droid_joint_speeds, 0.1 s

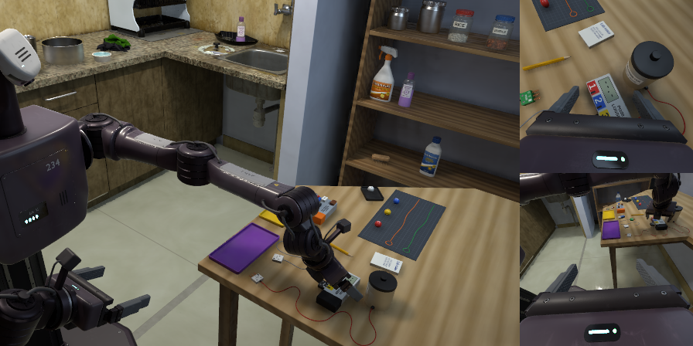R joints 86 75 -78 122 -37 38 -104, 437 -85 158, 5 90 -43, 100 -7 -3, 110. L joints 90 8 -85 20 -70 -40 -34, 766 301 28, 40 51 -76, 79 -62 0, 100. Torso joints 530. Camera 913 -496 754, -38 78 -50, 88 47 6

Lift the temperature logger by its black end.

[0.00, 0.00, 0.00, 0.00, 0.00, 0.00, 0.00, 0.00, -0.04, 0.00, -0.01, -0.01, 0.05, 0.00, -0.01, 0.09, 0.000]
